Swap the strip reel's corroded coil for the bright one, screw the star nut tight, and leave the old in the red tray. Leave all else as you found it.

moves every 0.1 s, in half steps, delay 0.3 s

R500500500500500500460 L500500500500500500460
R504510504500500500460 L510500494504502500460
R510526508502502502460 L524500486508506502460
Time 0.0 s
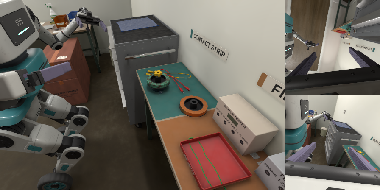C540 R427552344507531595599488496128e357567272 L426561477543514411582535545128e336591516

R522544518506502504500 L540500475516508504500
R533558535510502506500 L555500463524510504500
R543564547512504506460 L559502457530510505461
R551560557514506506460 L557506457534510503500
R555556563510506508460e542488493 L553508459536510503500
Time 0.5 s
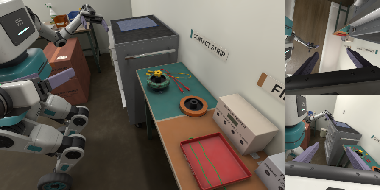C540 R431559348507528596599491495096e357568273 L433561472538523410584533544098e342587520

R559554565504508510460 L551510459536510503500
R559552561496510512460 L549512459534508503500
R559552553488512516477 L545514461532508503500
R553546545482514518500 L543518463532508503500
R545536535478516520500 L545524465534506505500
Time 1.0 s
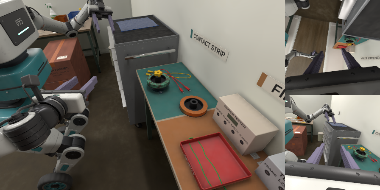C540 R445575364509520597600500491051e367567272 L448563461527552419588521543070e367573525

R533522527474516519500 L545526467536506507500
R522510520472514519500 L543530469536504507500
R510502520472514521500 L541532473534504507500
R502496522472516519500 L538534475534504509500
R498494522474518517500 L536538479536502509500e553454455
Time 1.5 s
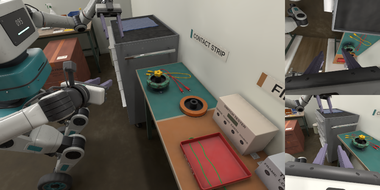C540 R457585375515541590596514477039e384556271 L460570451518577439590512542070e390563517

R498496522476522516500 L532540485536502509500e545454457
R500498520476524512500 L532540489534504509500e541452455
R504496518476528508500 L532542491534504509500e539456447
R506494516478530506500 L530542493534502507500
R506492514482530504500 L528540495532504507500
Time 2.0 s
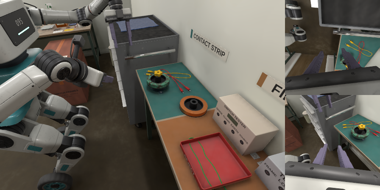C540 R457585381520565573588522457039e395555274 L470580445508594467591506542070e406551503

R506494514482532502500 L524534496528504507500
R504494514482532502500 L518524496520504502500
R498496516482530500500 L510514498512524500500
R490502514482528500500 L504504500506566500500
R486506510482522500500 L502500500500596500500
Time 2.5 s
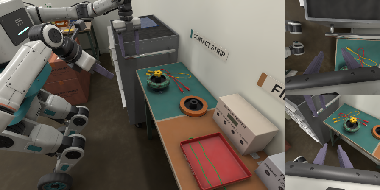C540 R458583386535579551571513430039e410559285 L478591443500600496592501539070e416543486

R486506506484514500500 L500500500498606498500
R488506502490508502500 L500500500498608498500
L500500500500608500500
L500500500500608500500
L500500498500608500500
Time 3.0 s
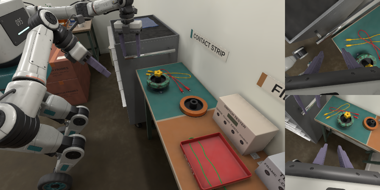C540 R455584389544585529555501416039e425560301 L479592443500600500594500466070e417540483

L500500500500608500500
L500500500500608500500
L500500500500586500500
L500500500500544500500e500506498
hold
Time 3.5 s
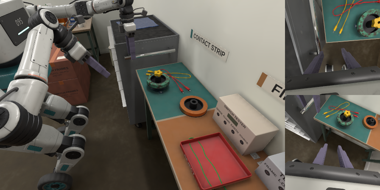C540 R455584388544585528554500416039e426560302 L479592443500600500518500402070e417538484

L500500500
hold
B502500496
B511500484
B523499467
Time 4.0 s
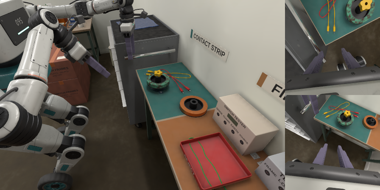C540 R455584388543585529554500416039e426560302 L479592443500600500489500401070e417539484

R504502498500500500500 B533499452
L502502496 B539498443
B540498440
B537498445
B530499456
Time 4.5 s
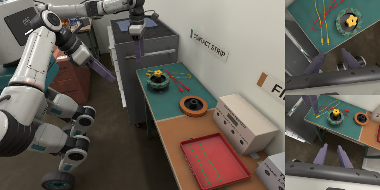C540 R464584377547585523544500410039e425560295 L494592429500600500478500403070e433539478

B519499472
L499498502 B507499489
R499498502 L499498504
hold
R501500502
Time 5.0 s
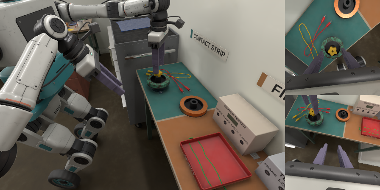C540 R475584358550585515529501404039e422560283 L513592404500600500462500408070e464538460

hold
hold
L500514500500500500481
L500530500500502500500
L498540501
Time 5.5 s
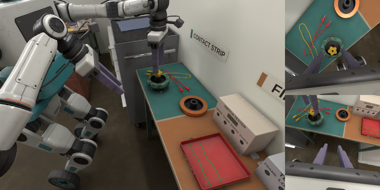C540 R474584359550585515529500404039e422560284 L512592405500600500462500407070e464538461

L498542501500502500500
L501540502
L501530504
L501516502
hold
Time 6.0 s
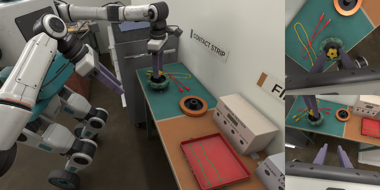C540 R474584359550585515529500404039e422560284 L512601405500600500461500408051e463543461

L500500500
L500500500500502500460
L500500500500500500460
L500500500500500500460
L500498500500500500460
hold
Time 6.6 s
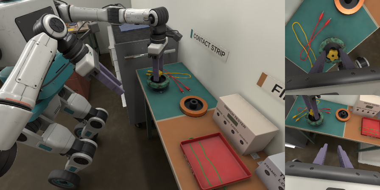C540 R474584359550585515529500404039e422560284 L512604405500600500460500408051e463545462

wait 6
L498498501
hold
hold
L498496501500458500500
L498496501500414500500
L498496501500398500500
L498496501500398500500
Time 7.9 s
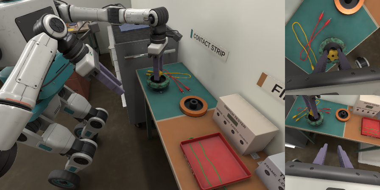C540 R474584359550585515529500404039e422560284 L512604405500600500464500407037e463545462

L498496501500398500500
L498496499500398500500e499512496
L498496499500398500500
L498496499500398500500
L498496499500398500500
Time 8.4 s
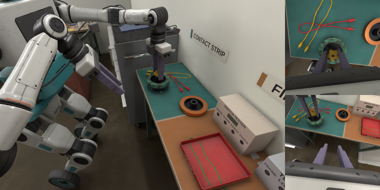C540 R474584359550585515529500404039e422560284 L512604405500600500556500417037e463546462

L499496498500398500500
L499496498501400502500
L499496498501400502500
L499496498501398502500
L501496498501398502500e496514486
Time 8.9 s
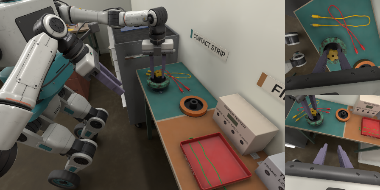C540 R474584359550585515529500404039e423560284 L512604405500600500600500501037e463549462

L501496498501398502500
L501496498501398502500
L502496499501398502500
L502496499500398500500
L502496499500398500500
